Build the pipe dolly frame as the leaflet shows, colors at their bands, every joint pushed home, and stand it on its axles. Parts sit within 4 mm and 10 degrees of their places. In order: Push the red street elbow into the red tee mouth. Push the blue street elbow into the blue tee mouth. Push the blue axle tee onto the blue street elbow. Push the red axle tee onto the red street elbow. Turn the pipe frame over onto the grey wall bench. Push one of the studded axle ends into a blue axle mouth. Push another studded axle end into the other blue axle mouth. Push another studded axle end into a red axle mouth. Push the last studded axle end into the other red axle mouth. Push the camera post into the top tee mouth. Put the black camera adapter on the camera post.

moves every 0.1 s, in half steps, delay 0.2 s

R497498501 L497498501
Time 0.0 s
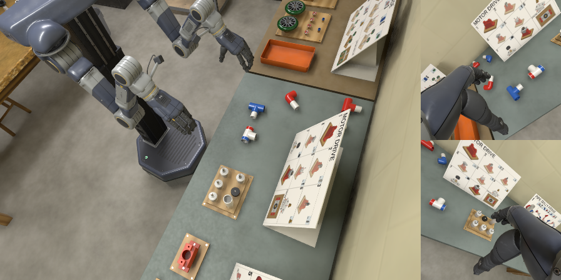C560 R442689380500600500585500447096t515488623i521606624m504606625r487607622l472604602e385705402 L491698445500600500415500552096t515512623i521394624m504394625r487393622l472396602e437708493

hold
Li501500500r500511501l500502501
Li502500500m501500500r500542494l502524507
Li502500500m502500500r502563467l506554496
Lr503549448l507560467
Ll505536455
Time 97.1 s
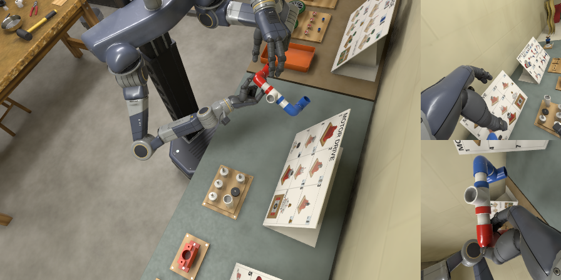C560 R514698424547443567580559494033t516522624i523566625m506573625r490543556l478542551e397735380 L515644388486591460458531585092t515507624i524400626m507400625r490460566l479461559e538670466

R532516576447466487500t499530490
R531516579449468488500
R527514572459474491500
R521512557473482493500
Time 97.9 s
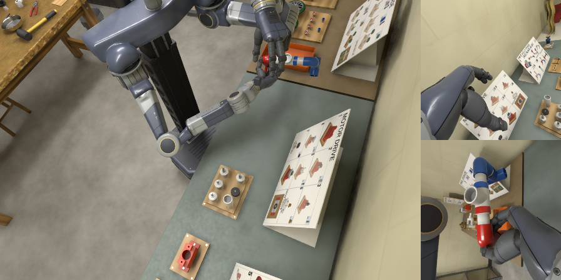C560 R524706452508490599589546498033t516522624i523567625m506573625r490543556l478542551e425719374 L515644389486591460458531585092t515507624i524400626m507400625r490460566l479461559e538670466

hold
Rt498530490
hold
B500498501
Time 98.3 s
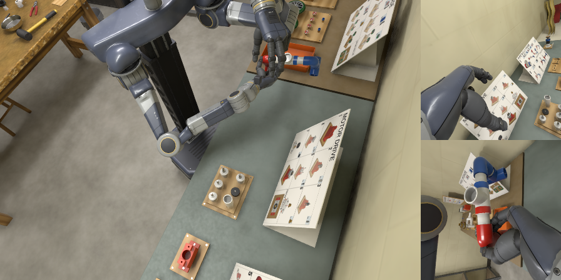C560 R524706452508490599589546497033t516522624i523567625m506573625r490543556l478542551e425719374 L515644388486591460458531585092t515507624i524400626m507400625r490460566l479461559e538670466

B502492504
B504483509
B506474514
B508465518
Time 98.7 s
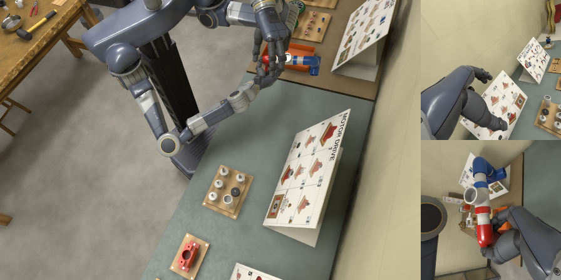C560 R523706451507490599589546498033t515522624i523567625m506573625r490543556l478542551e424719371 L515644388486590460457531585092t515507624i524400626m507400625r490460566l479461559e536670465

B510457522
B511450526
B513445530
B514440532
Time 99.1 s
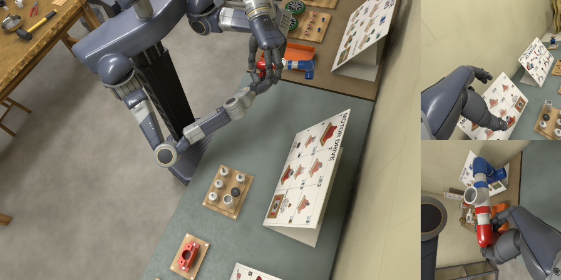C560 R515706443501490599589546503033t515522624i523567625m506573625r490543556l478542551e421720356 L511644379488591459452531582092t515507624i524400626m507400625r490460566l479461559e527670456

B515437533
Rt497530490 B516435534
B516435535
B516436535
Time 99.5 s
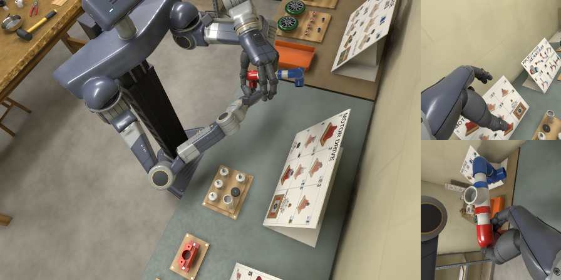C560 R504706429491490599588546512033t515522624i523567625m506573625r490543556l478542551e419719332 L505644365492591458444531577092t515507624i524400626m507400625r490460566l479461559e514670444

B515438533
B514441531
B513446529
B511452526
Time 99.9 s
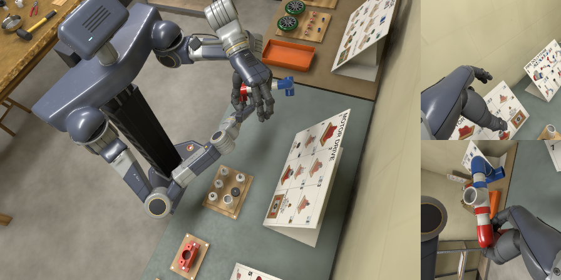C560 R493706413481490598586546521032t513523624i523566625m506573625r490543556l478542551e419719309 L502644350497591458436531571092t515507624i524400626m507400625r490460566l479461559e502670429

B509459521
Rt500529491m499485495 B507467517
B505476513
B503485508
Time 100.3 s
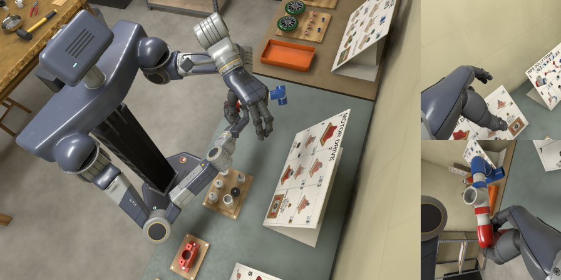C560 R486706401474490596584546528032t513523624i523566625m506573625r490543556l478542551e420719293 L500644338500591458431531566092t515507624i524400626m507400625r490460566l479461559e494670419

hold
hold
hold
hold
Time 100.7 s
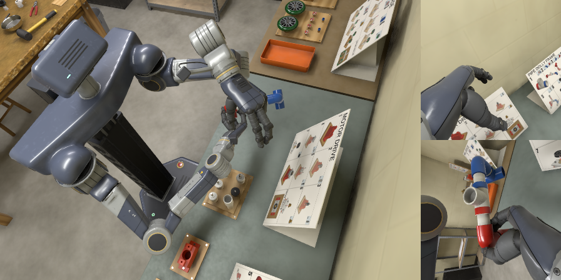C560 R485706398472490595584546530032t513522624i523566625m506573625r490543556l478542551e421719290 L499644335501591458430531565092t515507624i524400626m507400625r490460566l479461559e493670417

hold
Rt501530491
hold
hold
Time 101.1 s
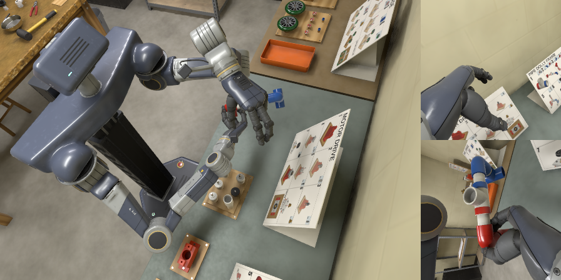C560 R485706398472490595584546529032t513522624i523566625m506573625r490543556l478542551e421719290 L499644336501591458430531565092t515507624i524400626m507400625r490460566l479461559e493670417

hold
hold
hold
L489512515506506496500
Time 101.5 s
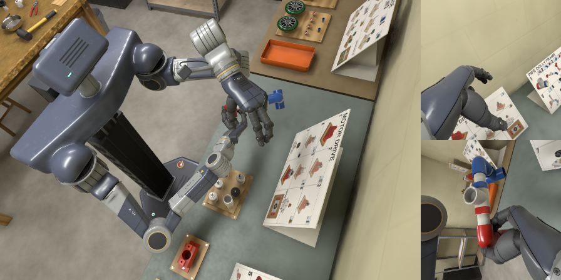C560 R485706398472490595584546529032t514522624i523566625m506573625r490543556l478542551e421719290 L499644336501591458430531565092t515507624i524400626m507400625r490460566l479461559e493670417

L480528536513512492500
L473542557523524488500e504510547
L467552571533536483500e501498580
L462558578536546480500e498502585
